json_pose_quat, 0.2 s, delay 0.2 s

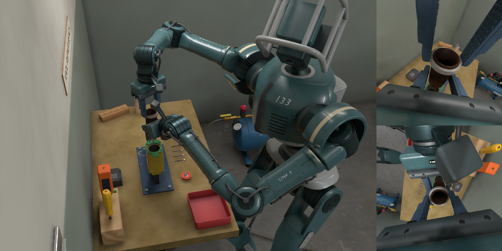R 428 -241 355, 0 0 -100, 97 26 0, 47. L 428 -245 290, 12 -86 -49, -99 -14 2, 45. Base. Camera 808 826 1147, -35 -71 -61, -89 45 -1
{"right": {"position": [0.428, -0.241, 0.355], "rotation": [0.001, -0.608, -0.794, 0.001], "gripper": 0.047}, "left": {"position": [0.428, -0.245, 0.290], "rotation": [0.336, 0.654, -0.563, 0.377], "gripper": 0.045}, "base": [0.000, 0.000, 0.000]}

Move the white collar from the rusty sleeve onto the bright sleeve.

{"right": {"position": [0.428, -0.241, 0.357], "gripper": 0.037}, "left": {"position": [0.428, -0.244, 0.290], "rotation": [0.336, 0.655, -0.562, 0.377], "gripper": 0.001}}
